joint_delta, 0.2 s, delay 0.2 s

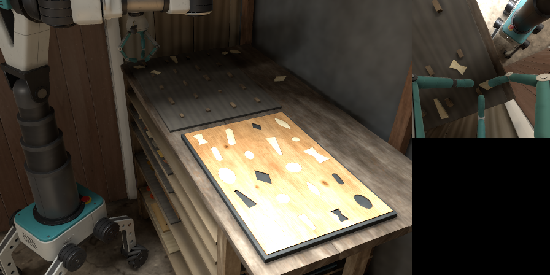R joints 90 38 -100 129 81 -85 -4, 451 -75 24, 0 -4 -100, -9 100 -4, 34, tips 0 -24 167, 21 11 167, -20 12 168. Torso joints 338. Base. Camera -651 -1197 716, 67 49 -56, 59 -81 0

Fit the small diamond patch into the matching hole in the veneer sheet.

R481473494481480510508501t500500500i500500500m500500500 B500500500
